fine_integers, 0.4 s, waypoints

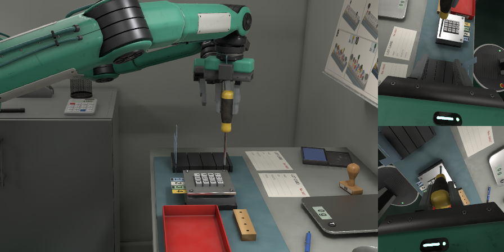R 694 76 217, 0 -2 -100, 93 -36 1, 29. L 689 222 196, -1 -70 -71, -100 1 0, 52. Base. Camera 485 -1105 559, 10 95 -31, 100 -9 3
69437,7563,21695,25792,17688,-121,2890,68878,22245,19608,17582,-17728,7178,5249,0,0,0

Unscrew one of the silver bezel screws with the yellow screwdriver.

69426,7582,21594,21565,22731,-145,1925,68895,22254,19598,17586,-17731,7171,5249,-4,5,0
